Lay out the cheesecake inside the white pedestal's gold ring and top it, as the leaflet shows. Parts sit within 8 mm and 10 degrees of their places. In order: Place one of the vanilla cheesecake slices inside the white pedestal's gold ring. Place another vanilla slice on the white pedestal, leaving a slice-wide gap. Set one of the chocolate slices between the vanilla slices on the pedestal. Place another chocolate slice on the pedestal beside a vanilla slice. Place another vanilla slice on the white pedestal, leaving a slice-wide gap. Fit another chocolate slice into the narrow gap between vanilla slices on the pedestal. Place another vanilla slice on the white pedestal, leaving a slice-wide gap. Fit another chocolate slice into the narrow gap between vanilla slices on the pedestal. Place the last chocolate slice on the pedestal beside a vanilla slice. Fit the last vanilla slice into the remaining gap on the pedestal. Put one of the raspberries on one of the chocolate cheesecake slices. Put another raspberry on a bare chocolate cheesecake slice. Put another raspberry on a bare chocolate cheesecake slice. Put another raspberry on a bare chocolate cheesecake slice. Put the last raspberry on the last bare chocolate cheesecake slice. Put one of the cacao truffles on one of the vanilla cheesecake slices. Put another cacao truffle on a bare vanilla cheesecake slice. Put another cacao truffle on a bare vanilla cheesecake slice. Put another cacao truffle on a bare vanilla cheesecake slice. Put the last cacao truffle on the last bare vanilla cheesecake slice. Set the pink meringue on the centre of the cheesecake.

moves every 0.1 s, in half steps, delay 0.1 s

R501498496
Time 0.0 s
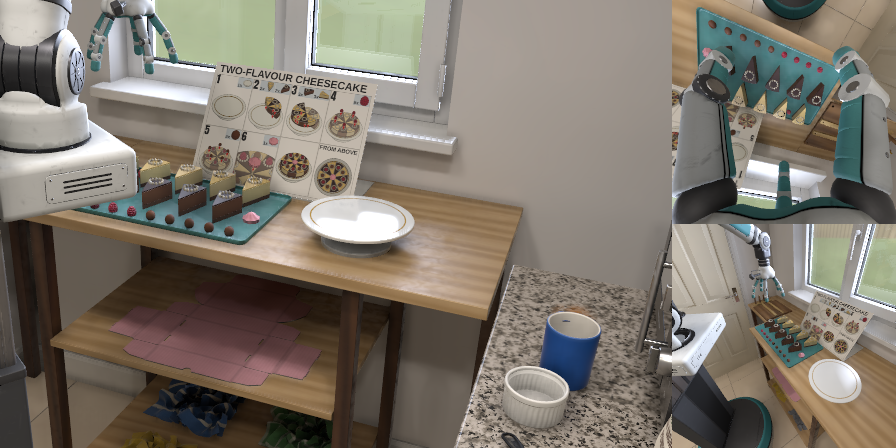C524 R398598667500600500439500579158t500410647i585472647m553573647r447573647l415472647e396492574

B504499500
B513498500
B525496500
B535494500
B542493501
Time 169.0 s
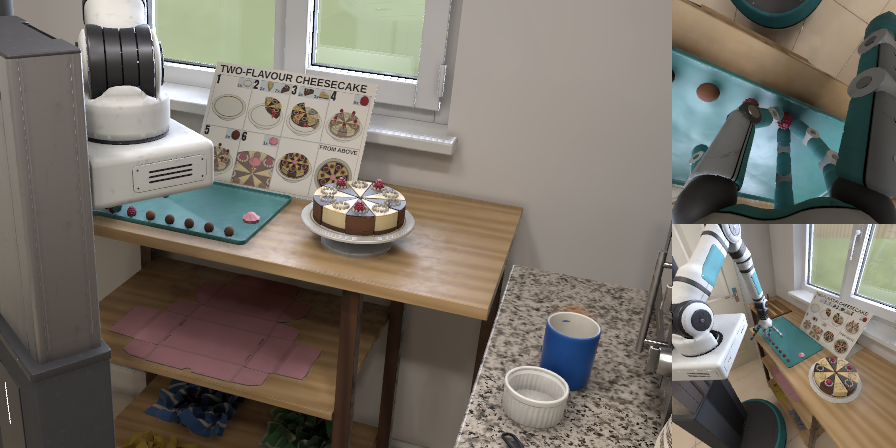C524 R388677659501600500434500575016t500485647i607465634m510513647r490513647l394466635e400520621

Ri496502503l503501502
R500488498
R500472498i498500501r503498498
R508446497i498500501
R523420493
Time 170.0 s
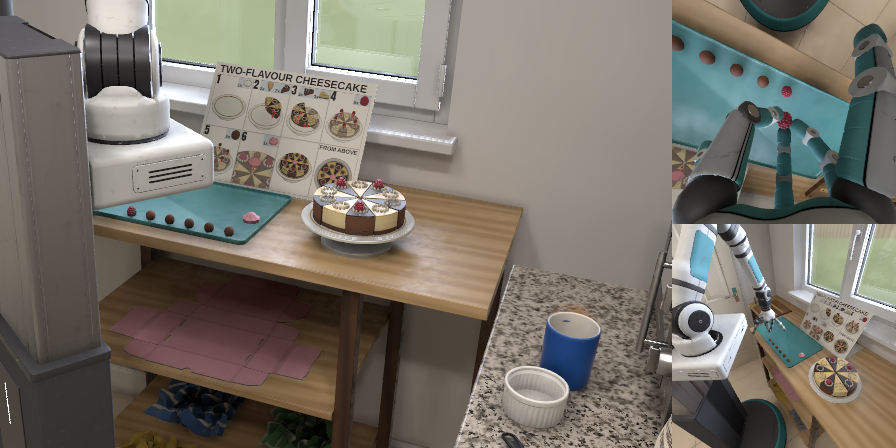C524 R402655656500600500434500575016t500485646i602467638m510513647r491513647l398467638e412503607

R616484478
R616488476
R616488478
R618488477
R618488479r501498499
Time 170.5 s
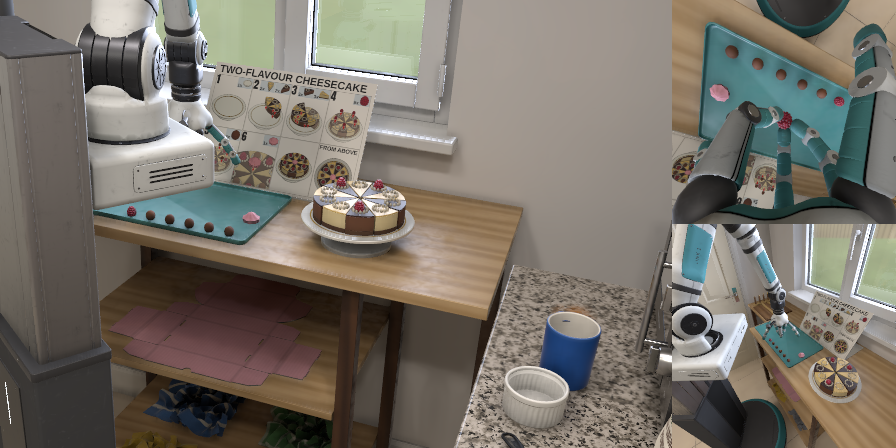C524 R433650651500600500434500575016t500485646i602467638m510513647r491513647l398467638e427498601

R618488479
R616490478
R616490476
R618490477500498500500
R618488479
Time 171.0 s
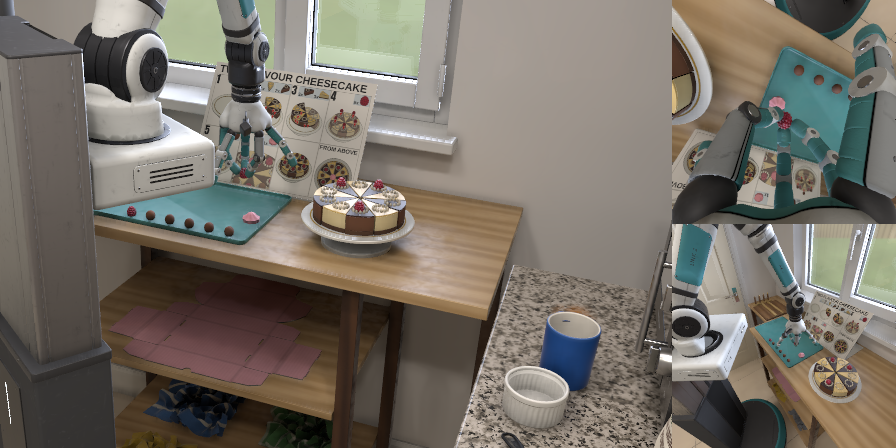C524 R467647645499600500434499575016t500485646i602467638m510513647r490513647l398467638e444498595

R618488479
R616488478
R616488476
R616488476
R616490476
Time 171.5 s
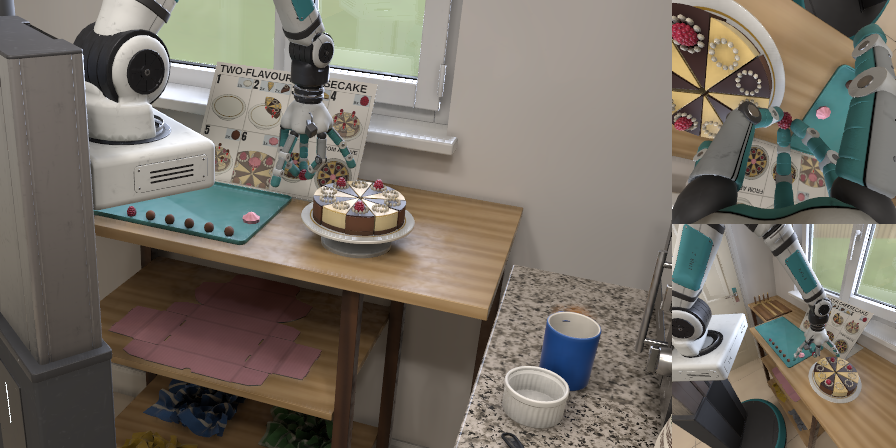C524 R495644640499600500433499574016t500485646i602467638m510513647r490513647l398467638e455501592

R616490478
R616490478
R612494478
R606500477
R583504482
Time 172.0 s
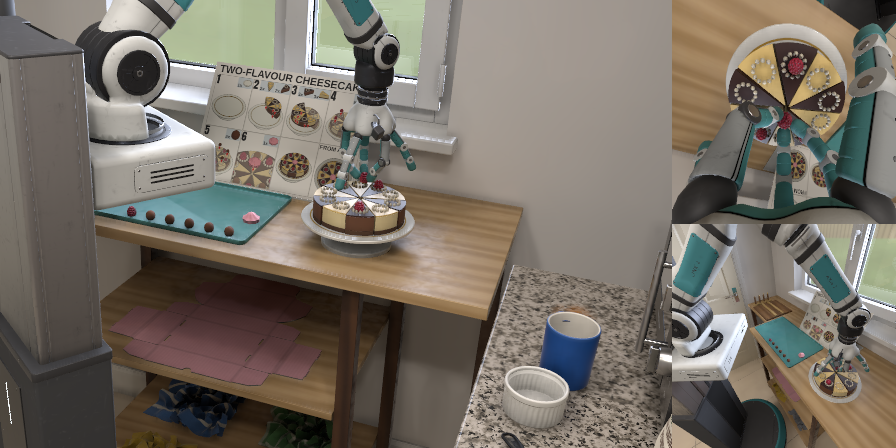C524 R529642634499600500433499574016t500485646i602467638m510513647r490513647l398467638e472510590

R550508488
R521508493
R504504497
hold
hold
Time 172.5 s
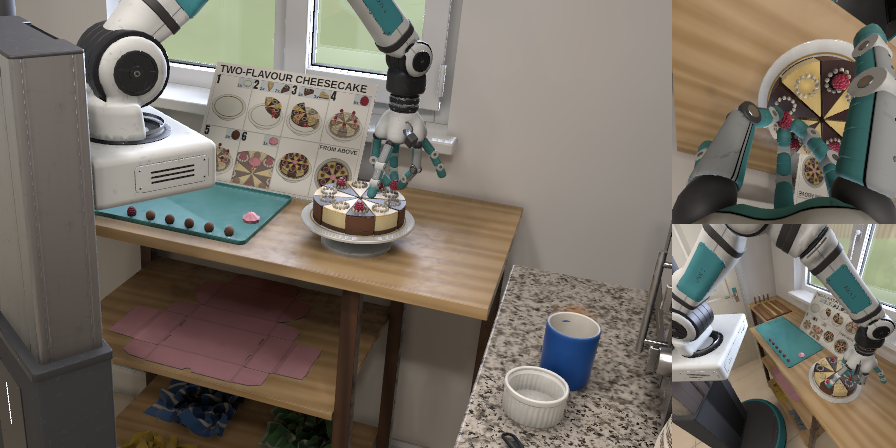C524 R539644632499600500433499574016t500485646i602467638m510513647r490513647l398467638e476513590

Rt500503499m497497498
hold
hold
hold
hold
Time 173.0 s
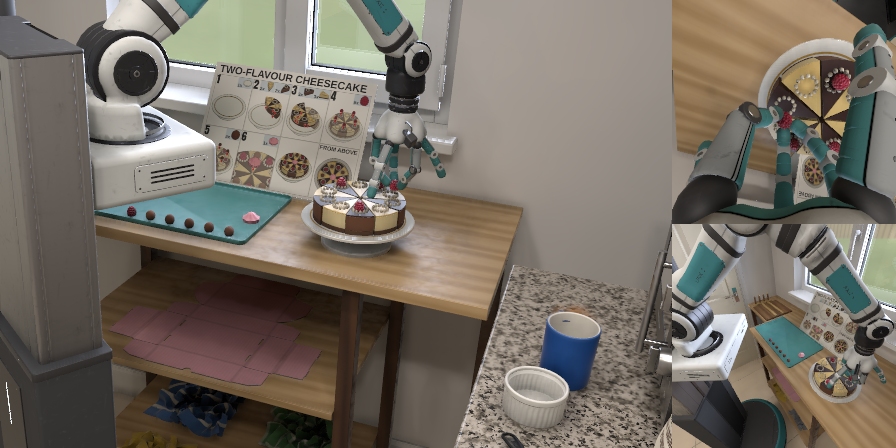C524 R539644632500600500433500574016t500485647i602467638m509513647r490513647l398467638e476513590

R498498498
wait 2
R497516496
R497534496
R498536498500502500500
R500522498
R498510498
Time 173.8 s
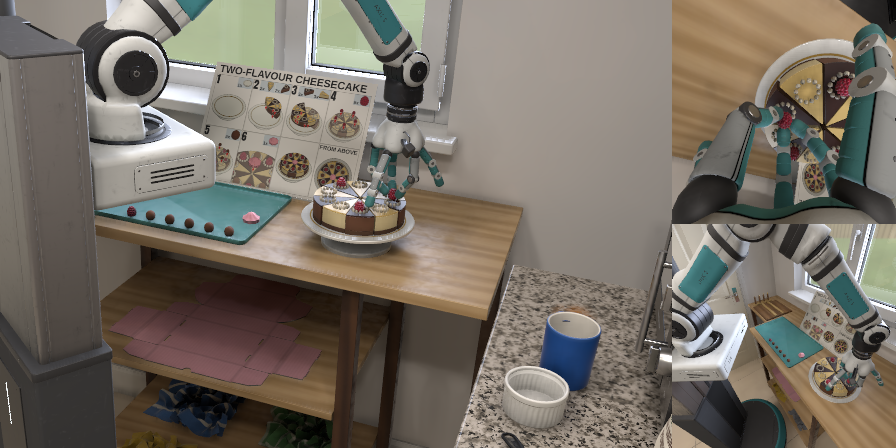C524 R538650632499600500434500575016t500485647i602467638m509513647r490513647l398467638e478516592

R498502498500500498500
R498498498
hold
Rt500502499m499497498r502499499
R500500498t500501500m500499500r501500500
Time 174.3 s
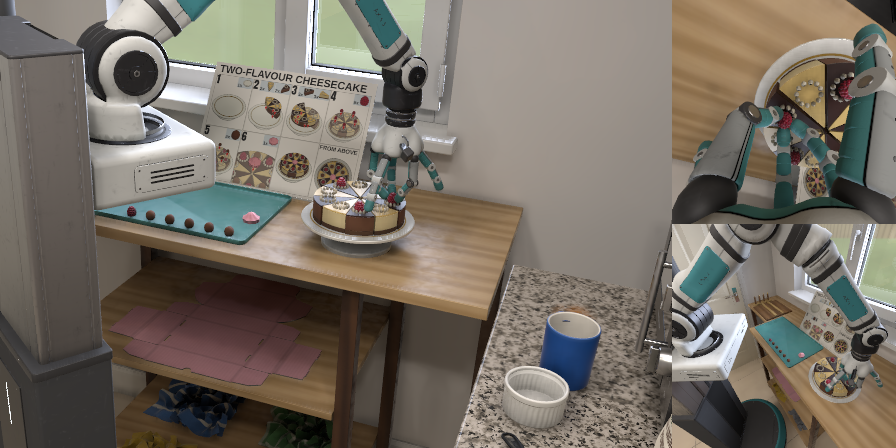C524 R538651632500600500434500575016t500485647i602467638m509513647r490513647l398467638e478516592

Rt500499500m500501500r500501500
Rm500501500r499501500
Rt500499500m500501500
Rt500499500m501501500r499501500
Rt500497500m502503500r498503500
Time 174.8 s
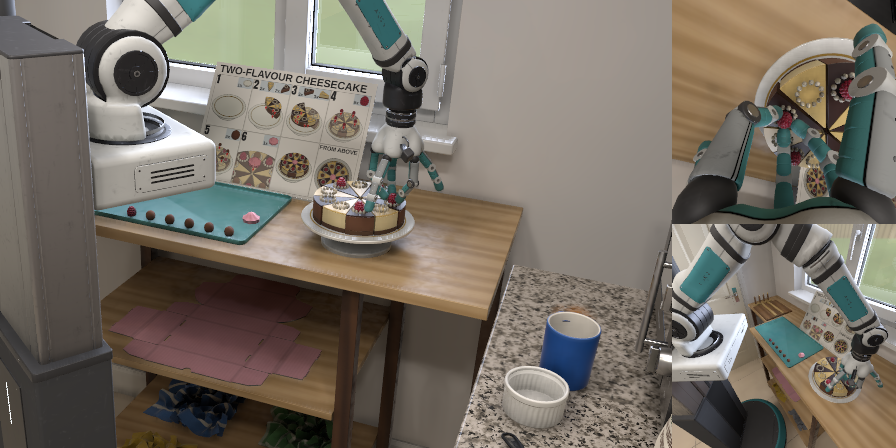C524 R538651632500600500434500575018t500483647i602467638m510514647r490514647l398467638e478517592

Rt500494500i504499497m503504500r497504500l495498497
Rt500500499i507498494m500499500r501500500l492497494
Rt500498500i509497493m501501500r499501500l492497494
R498496498t500497500m502503500r498503500l495499495
R496482498i504499497
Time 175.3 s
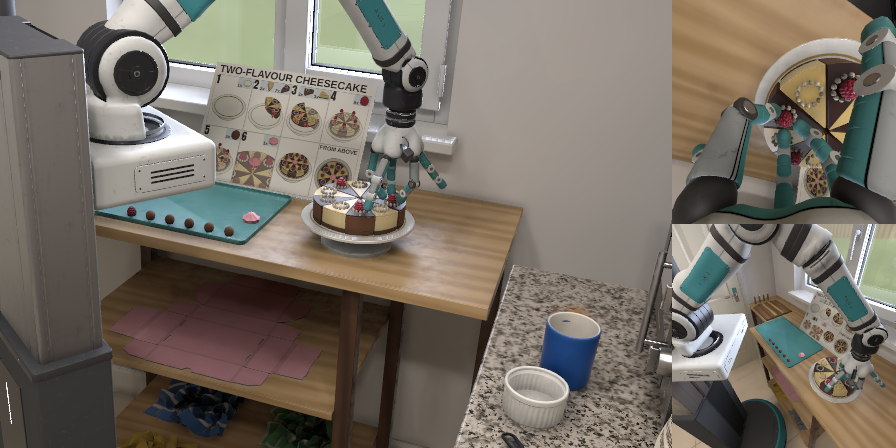C524 R538651632500600500434500575023t500480647i608465633m512516647r488516647l392465634e478517592

R492466499i502500498l496499496
R459468505500498500500i501500499
R418480512l494498494
R389492516500496500500l496499496
R379498517l496499496
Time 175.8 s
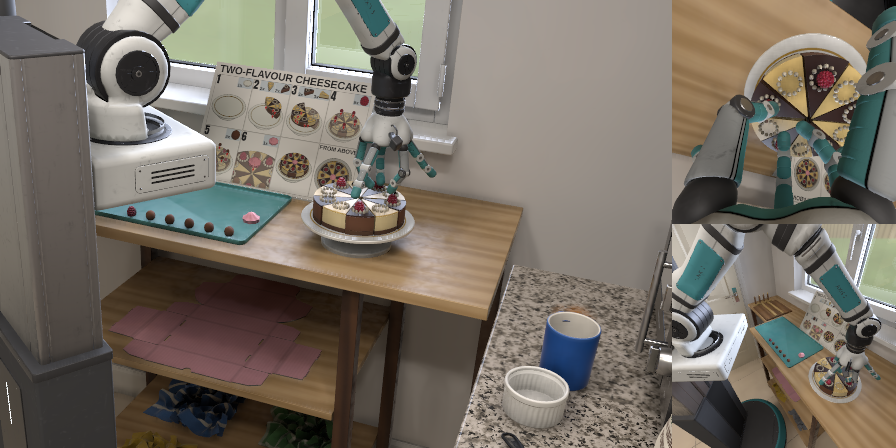C524 R530646634500600500433500574032t500476647i612464630m514519647r486519647l391465632e472510591

R377504517500496502500
R379508517500496502500
R379510517
R379508517500496502500
R379508517
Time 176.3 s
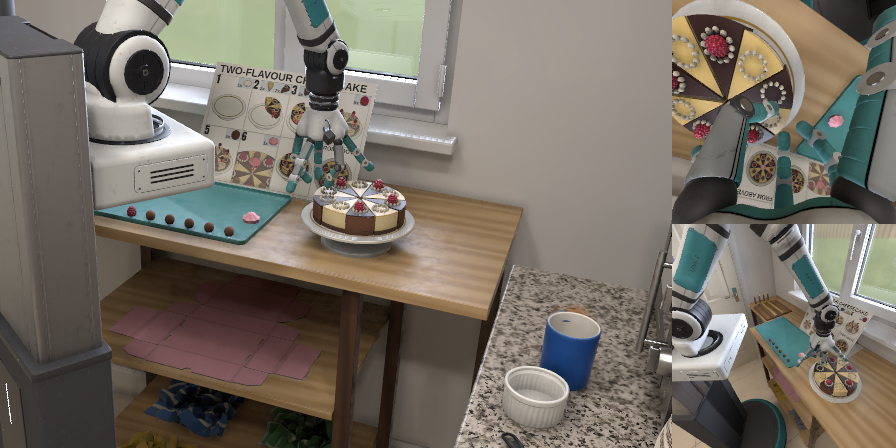C524 R494648640501600499431501572032t500476647i612464629m514520647r486519647l391465632e454502594

R379508517502496500500
R379508517502496500500
R381508517502496502500
R381508517500496502500
R379508517500496502500
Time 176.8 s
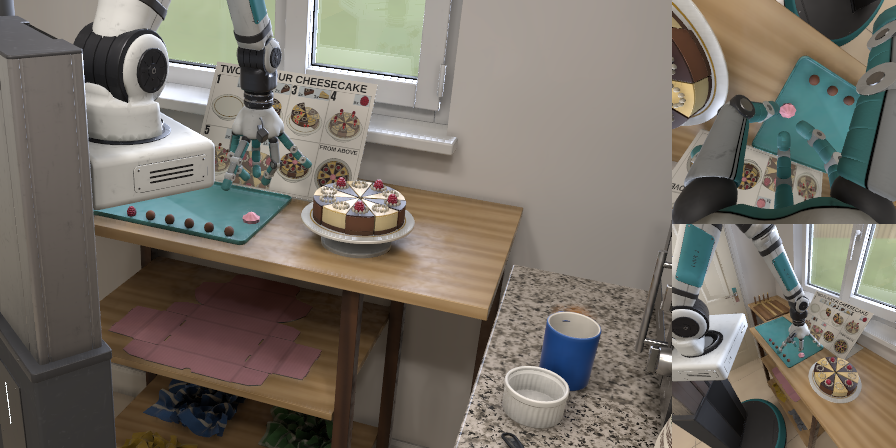C524 R465650644501600500428501570032t500476647i612464629m514520647r486519647l391465632e442499598

R379508517502496502500
R379508517502496502500
R379510517
R379510519500496502500
R379512519
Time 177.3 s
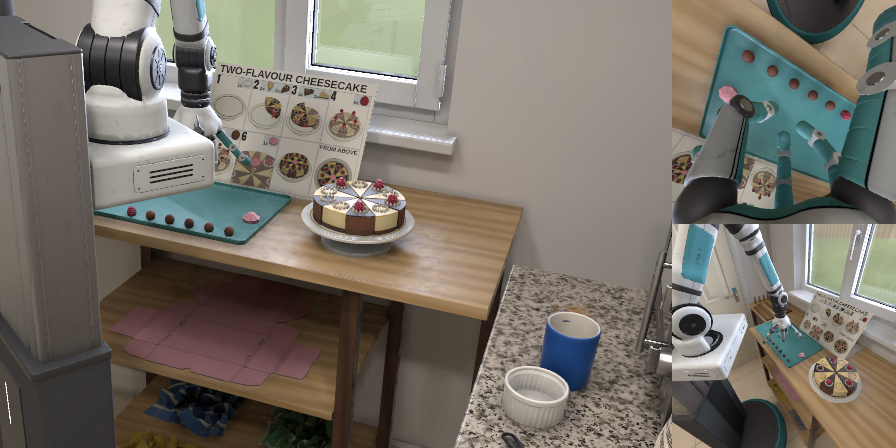C524 R432653649501600500426501567032t500476647i612464629m514520647r486519647l391465632e427500602

R381516519502496502500
R391528516
R405536514
R438534510500498502500
R471526506
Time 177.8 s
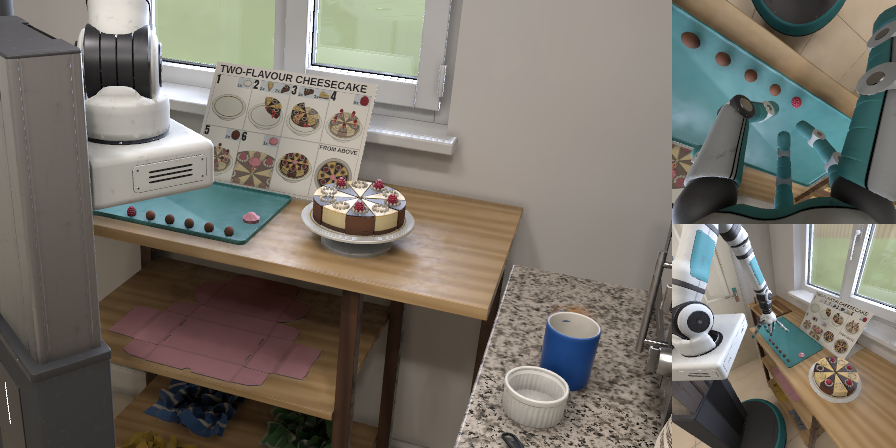C524 R401660654501600500424501565032t500476647i612464629m514520647r486519647l391465632e409506610

R492514501
R500504500
R502500498
hold
hold
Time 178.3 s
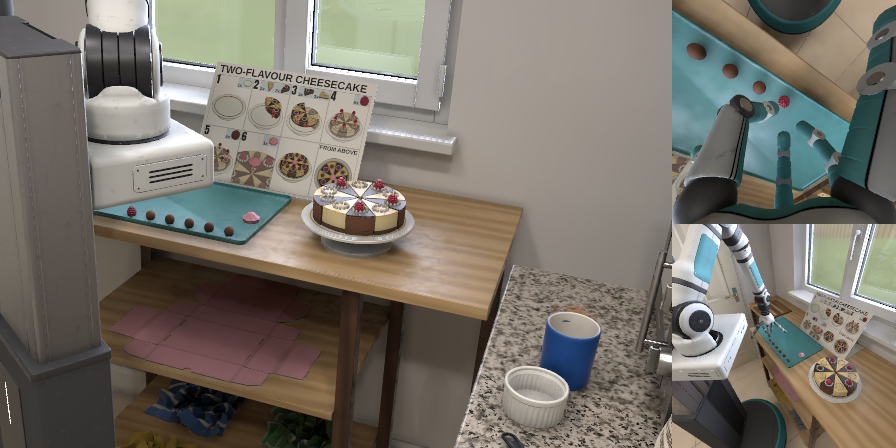C524 R399663655500600500424500565032t500476647i612464629m514520647r486519647l391465632e408508612

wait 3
R502498498
hold
hold
R500522498
R500546498
R500556498
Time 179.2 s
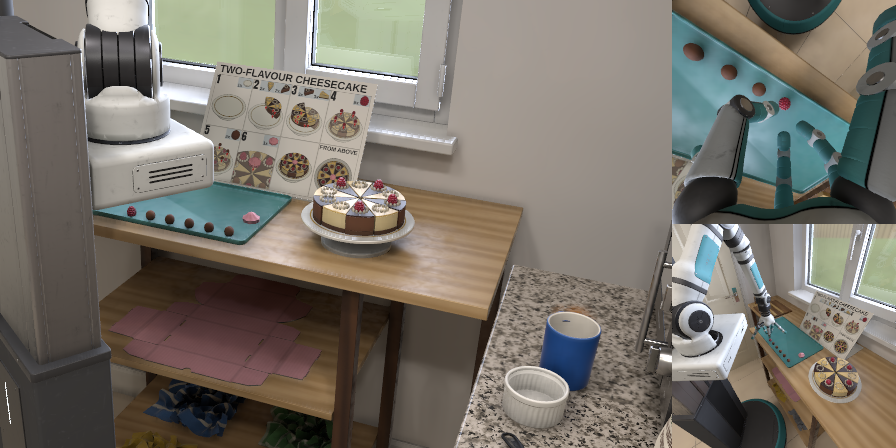C524 R399666655500600500424500565032t500476647i612464629m514520647r486519647l391465632e408509613

R500548500
R502536498502500502500
R502522496
R500510498
hold
